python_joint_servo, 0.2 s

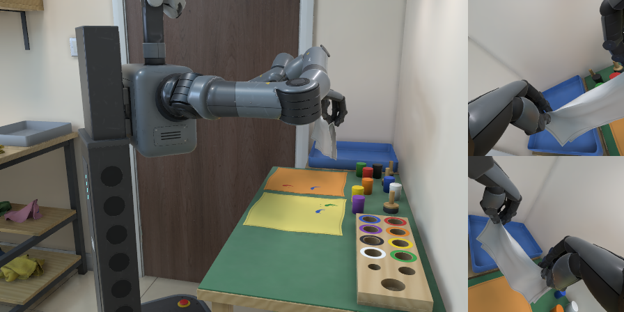R joints 60 74 -42 115 -123 73 -119, 580 -154 963, 21 7 -98, 98 -7 20, 0, tips 17 46 120, 25 58 124, 6 58 124, -13 53 121. L joints 60 32 -45 103 29 -85 48, 654 9 961, 21 4 -98, -95 25 -19, 0, tips 15 -45 121, 24 -57 124, 6 -58 124, -13 -53 121. Torso joints 530. Base. Camera -290 -1265 1220, 41 87 -26, 90 -43 -1
right.servo_j([1.050, 1.298, -0.725, 2.011, -2.154, 1.275, -2.081])
right.gripper.move(0.000)
right.move_thumb(0.017, 0.046, 0.120)
right.move_index(0.025, 0.058, 0.124)
right.move_middle(0.006, 0.058, 0.124)
right.move_ring(-0.013, 0.053, 0.121)
left.servo_j([1.044, 0.552, -0.791, 1.795, 0.503, -1.485, 0.838])
left.gripper.move(0.000)
left.move_thumb(0.015, -0.045, 0.121)
left.move_index(0.024, -0.057, 0.124)
left.move_middle(0.006, -0.058, 0.124)
left.move_ring(-0.013, -0.053, 0.121)
torso.move(0.530)
base.move(0.000, 0.000, 0.000)

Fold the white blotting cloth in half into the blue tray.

right.servo_j([1.051, 1.297, -0.725, 2.015, -2.156, 1.279, -2.077])
right.gripper.move(0.001)
right.move_thumb(0.022, 0.074, 0.103)
right.move_index(0.023, 0.036, 0.114)
right.move_middle(0.006, 0.048, 0.119)
left.servo_j([1.041, 0.555, -0.790, 1.802, 0.502, -1.487, 0.839])
left.move_thumb(0.023, -0.075, 0.102)
left.move_index(0.023, -0.036, 0.114)
left.move_middle(0.006, -0.047, 0.119)
left.move_ring(-0.013, -0.052, 0.121)
base.move(0.035, -0.001, -0.079)
